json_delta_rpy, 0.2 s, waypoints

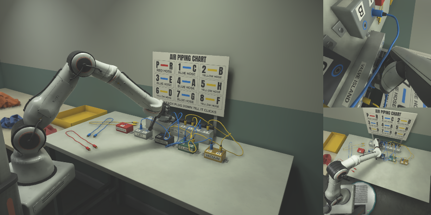R 702 -462 85, 61 -63 -48, 70 71 -4, 0, tips 25 52 154, 26 79 157, 10 64 89, -15 62 79, -31 59 72. Base. Camera -664 -718 596, 93 22 -30, 24 -97 1

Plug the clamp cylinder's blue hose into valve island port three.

{"arm": {"position": {"x": -3.4, "y": 0.7, "z": -9.4}, "rotation": {"roll": 0.1, "pitch": 0.3, "yaw": -0.1}, "thumb": {"thumb_x": 3.3, "thumb_y": 14.8, "thumb_z": -7.3}, "index": {"index_x": 3.1, "index_y": -14.8, "index_z": -8.4}, "middle": {"middle_x": 0.0, "middle_y": -0.3, "middle_z": 0.3}, "ring": {"ring_x": 0.3, "ring_y": 0.0, "ring_z": 0.0}, "little": {"little_x": 1.3, "little_y": -1.0, "little_z": 1.5}}}
